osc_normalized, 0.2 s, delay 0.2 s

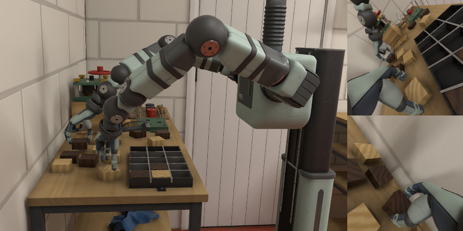R 676 -131 45, 1 -1 -100, 99 11 1, 47, tips 13 9 104, 20 69 105, 6 69 105, -8 34 51. L 558 98 49, 1 0 -100, -38 92 -1, 70, tips 13 2 105, 20 -80 106, 6 -80 106, -8 -34 55. Base. Camera 489 1058 404, -12 -97 -22, -99 11 3

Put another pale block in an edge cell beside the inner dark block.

[-0.254, 0.057, 0.042, 0.033, 0.000, -0.025, 0.19, 0.000, 0.000, 0.000, 0.000, 0.000, 0.000, 0.000, 0.000, 0.000, 0.000, 0.000, -0.008, 0.000, 0.000, 0.000, 0.000, 0.000, 0.000, -0.73, 0.000, 0.000, 0.000, 0.000, 0.000, 0.000, 0.000, 0.000, 0.000, 0.000, 0.000, 0.000, 0.000, 0.000, 0.000]
